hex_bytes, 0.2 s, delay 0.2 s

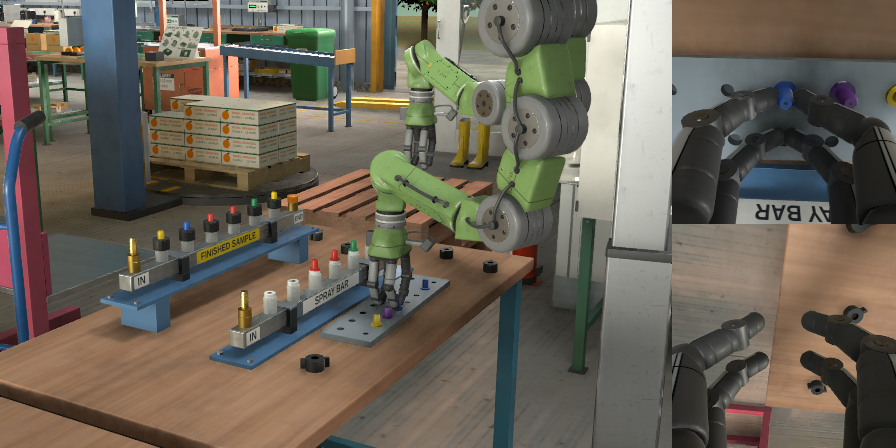R 209 429 2232, 0 100 0, -35 0 -94, 28, tips 18 -22 147, 18 21 147, -18 21 147, -18 -21 147. L 106 602 1703, 0 100 0, -46 0 -89, 8, tips 18 13 146, 18 -11 146, -18 -5 147, -18 7 146. Base. Camera 633, 0 26 97, 100 0 0

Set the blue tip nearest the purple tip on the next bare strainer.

800800800800800800C748008008008008008008008008008008008007FF8067DF800800800FFF800800800800800800800800800800800800800800800
